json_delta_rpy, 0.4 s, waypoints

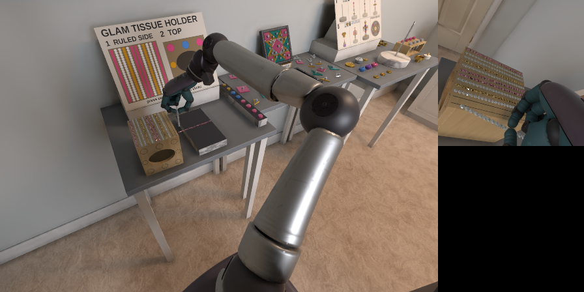R 569 -86 154, 4 8 -100, 44 89 9, 0, tips 18 38 106, 19 54 108, 7 43 70, -10 40 63, -21 39 57. Base. Camera 10 108 578, 59 -38 -71, -54 -84 0

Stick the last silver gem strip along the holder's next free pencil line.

{"arm": {"position": {"x": -1.2, "y": 38.2, "z": -20.6}, "rotation": {"roll": 0.6, "pitch": -0.4, "yaw": 14.5}, "thumb": {"thumb_x": 0.1, "thumb_y": 0.8, "thumb_z": -0.3}, "index": {"index_x": 0.3, "index_y": -0.5, "index_z": -0.5}, "middle": {"middle_x": -0.1, "middle_y": -0.1, "middle_z": 0.7}, "ring": {"ring_x": -0.1, "ring_y": 0.1, "ring_z": -0.1}, "little": {"little_x": 0.3, "little_y": 0.0, "little_z": 0.3}}, "base": {"forward": -0.1, "left": -0.1, "turn_left": 0.0}}
